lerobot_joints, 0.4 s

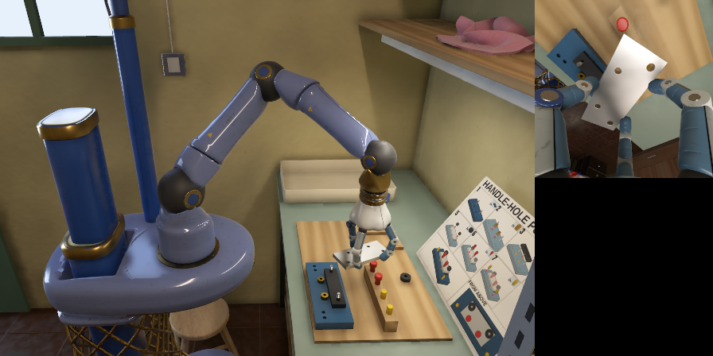R joints -38 45 -69 105 47 65 20, 496 -81 160, 0 0 -100, 37 -93 0, 70, tips 0 -43 147, 35 24 146, -36 24 146. Torso joints 520. Base. Camera 229 -823 744, 4 89 -45, 100 -5 -1
{"j1.pos": -38.3, "j2.pos": 45.0, "j3.pos": -69.1, "j4.pos": 105.5, "j5.pos": 46.9, "j6.pos": 64.6, "j7.pos": 19.9, "grip.pos": 49, "thumb_x.pos": 0.0, "thumb_y.pos": -43.5, "thumb_z.pos": 146.7, "index_x.pos": 35.0, "index_y.pos": 23.5, "index_z.pos": 146.4, "middle_x.pos": -35.6, "middle_y.pos": 23.6, "middle_z.pos": 146.3, "t1.pos": 519.5, "forward.pos": 0.0, "left.pos": 0.0, "turn_left.pos": 0.0}

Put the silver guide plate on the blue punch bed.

{"j1.pos": -39.1, "j2.pos": 34.2, "j3.pos": -61.2, "j4.pos": 116.6, "j5.pos": 37.5, "j6.pos": 52.9, "j7.pos": -21.5, "grip.pos": 38, "thumb_x.pos": 0.0, "thumb_y.pos": -30.8, "thumb_z.pos": 143.7, "index_x.pos": 31.9, "index_y.pos": 14.5, "index_z.pos": 145.4, "middle_x.pos": -32.6, "middle_y.pos": 14.6, "middle_z.pos": 145.3, "t1.pos": 518.8, "forward.pos": 0.1, "left.pos": 0.0, "turn_left.pos": 0.0}
